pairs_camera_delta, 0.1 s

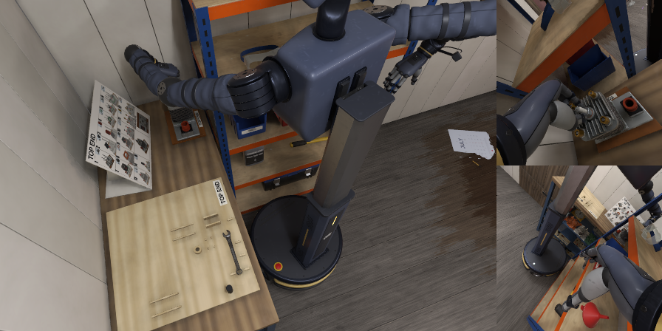R 613 -311 1252, 3 56 83, -88 41 -24, 96, tips 15 -12 123, 21 106 124, 4 106 125, -13 107 122, -28 104 102. L -316 -328 1350, 4 55 83, -94 30 -16, 3, tips 14 -33 124, 16 -57 126, 7 -45 64, -10 -42 57, -22 -41 52. Base. Camera 1135, -4 -55 -83

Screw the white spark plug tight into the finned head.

R: position x=-1 y=+1 z=-2 rotation rx=+0.1 ry=+0.0 rz=+0.0 thumb thumb_x=+0 thumb_y=+0 thumb_z=+0 index index_x=+0 index_y=+0 index_z=+0 middle middle_x=+0 middle_y=+0 middle_z=+0 | L: position x=+0 y=+2 z=-1 rotation rx=-0.3 ry=-0.1 rz=+0.1 grip=-3 thumb thumb_x=+1 thumb_y=-7 thumb_z=-1 index index_x=+1 index_y=+7 index_z=-2 middle middle_x=+0 middle_y=+1 middle_z=+2 ring ring_x=+0 ring_y=+0 ring_z=+1 little little_x=+1 little_y=+0 little_z=+1 | base forward=+0 left=+0 turn_left=+0.0
